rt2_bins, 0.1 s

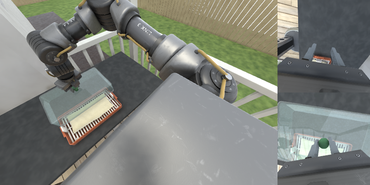R 590 -26 168, 32 11 -94, 33 -94 0, 31. L 500 359 202, 0 0 -100, 100 -7 0, 50. Base. Camera 98 -51 615, 36 -39 -84, -73 -68 0

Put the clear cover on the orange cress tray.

0 111 132 128 128 128 128 255 128 128 128 128 128 128 140 128 128 128
